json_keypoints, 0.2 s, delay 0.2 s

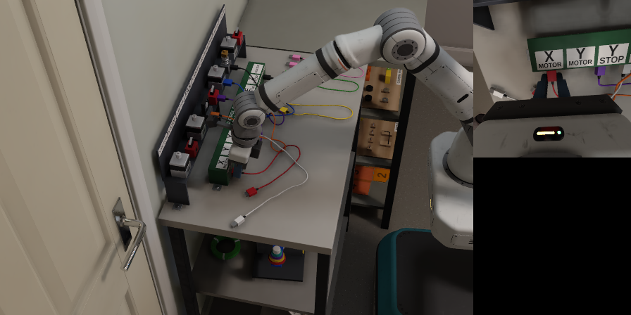R 675 145 37, 17 -2 -98, -11 -99 0, 18. Base. Camera 438 1260 1314, 14 -66 -73, -99 -15 -6
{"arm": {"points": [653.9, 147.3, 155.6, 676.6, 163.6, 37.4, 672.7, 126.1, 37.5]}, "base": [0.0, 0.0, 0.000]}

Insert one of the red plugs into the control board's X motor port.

{"arm": {"points": [665.4, 145.1, 154.0, 690.0, 152.5, 36.3, 687.9, 132.7, 36.4]}}
